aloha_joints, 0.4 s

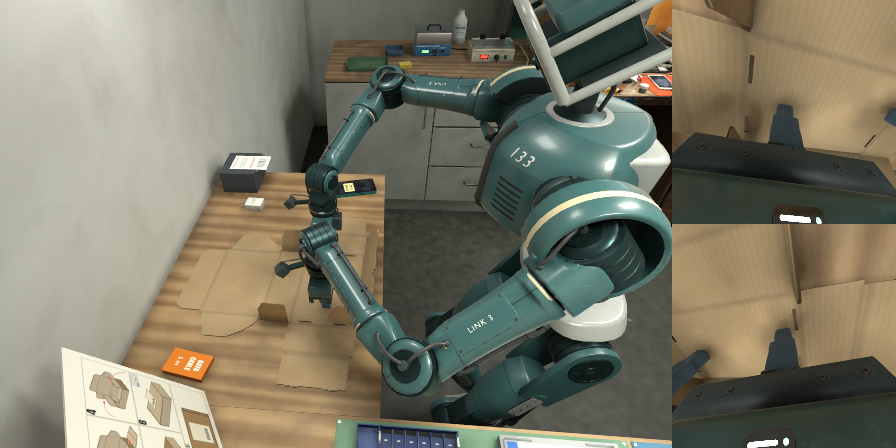R joints 89 29 -113 89 93 -60 59, 483 -104 25, 0 13 -99, 0 -99 -13, 0. L joints 51 18 -61 88 55 -97 55, 463 53 19, -1 -8 -100, -4 -100 8, 0. Torso joints 391. Base. Camera 357 690 798, 9 -76 -65, -100 -8 -4
[0.887, 0.316, -1.065, 1.540, 0.958, -1.699, 0.954, 0.00, 1.551, 0.503, -1.973, 1.559, 1.627, -1.041, 1.029, 0.00, 0.391, 0.000, 0.000, 0.000]

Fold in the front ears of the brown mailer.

[0.857, 0.323, -1.077, 1.525, 0.938, -1.658, 0.938, 0.00, 1.760, 0.614, -1.988, 1.926, 1.539, -1.142, 1.315, 0.00, 0.394, 0.000, 0.000, 0.000]
